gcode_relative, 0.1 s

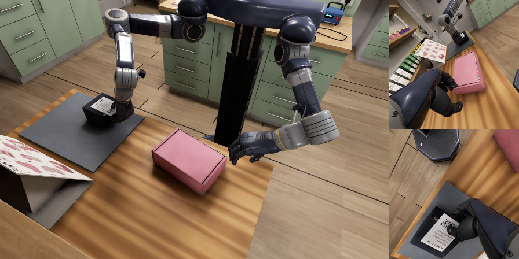R 464 -364 947, -4 -85 -53, 3 53 -85, 14, tips 15 33 125, 21 62 125, 4 61 125, -13 60 122, -28 61 109. L 516 195 1037, 3 -14 -99, -20 97 -14, 36, tips 15 -21 124, 21 -72 125, 4 -73 125, -13 -73 121, -28 -75 109. Base. Camera 972 226 1609, -62 -28 -73, -44 90 4

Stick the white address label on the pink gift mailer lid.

T1 G91 G1 X0.0 Y0.0 Z0.0 A0.0 B0.0 C0.0 S4.9
T1 M100 (thumb) 0.0 1.4 0.0
T1 M100 (index) 0.0 -1.7 0.0
T1 M100 (middle) 0.0 -1.5 0.0
T1 M100 (ring) 0.0 -1.6 0.0
T1 M100 (little) 0.4 -1.8 0.0
T2 G91 G1 X0.0 Y0.0 Z0.0 A0.0 B0.0 C0.0 S36.7
